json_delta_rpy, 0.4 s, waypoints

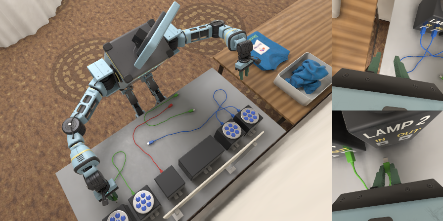R 631 -576 55, 34 -1 -94, 0 -100 0, 15. L 548 486 162, 34 0 -94, 0 -100 0, 36. Base. Camera 917 -373 1233, -40 26 -88, 61 79 -4

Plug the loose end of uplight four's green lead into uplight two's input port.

{"right": {"position": {"x": 29.4, "y": -1.0, "z": 0.7}, "grip": 0.00}, "left": {"position": {"x": 0.1, "y": 0.2, "z": -0.2}}, "base": {"forward": 0.0, "left": 0.3, "turn_left": 0.0}}
